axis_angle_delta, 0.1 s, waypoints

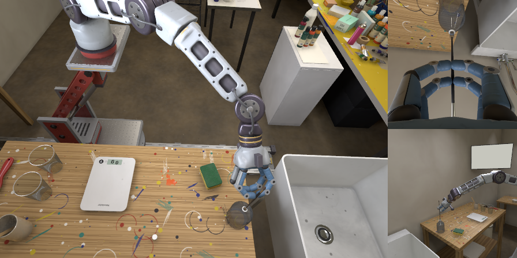R 766 -665 238, 14 -68 -72, 98 21 -1, 0, tips 18 -8 130, 18 5 130, -18 9 131, -18 -9 131. Camera 571 -865 832, 3 58 -82, 100 2 5

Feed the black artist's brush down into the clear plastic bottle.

position: 0.0 0.0 -0.5; rotation: 0.11 -0.99 0.04 0.5; thumb: 0.0 0.2 -0.1; index: 0.0 -0.3 -0.1; middle: 0.0 -0.4 -0.2; ring: 0.0 0.4 -0.2
